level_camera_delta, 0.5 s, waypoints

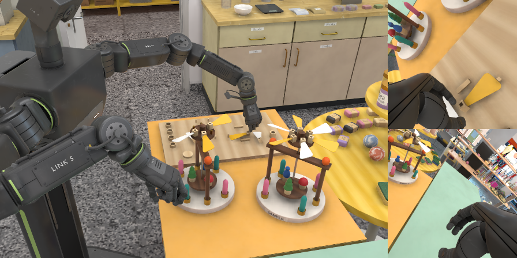R -64 575 588, 0 100 0, 100 0 -9, 30, tips 12 18 104, 20 61 105, 6 60 105, -8 34 55, -18 33 50. L 222 847 1283, 6 90 43, -26 -40 88, 13, tips 13 -21 105, 13 -58 105, 5 -36 62, -8 -34 55, -18 -33 50. Base. Camera 909, 0 56 83, 100 1 0

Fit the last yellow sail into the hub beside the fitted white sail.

R500500500500500500501t500500500i500499500m500500500r500500499l501500499 L499525498498501497501t500500500i500500500m500500500r500500500l500500500 B500500500
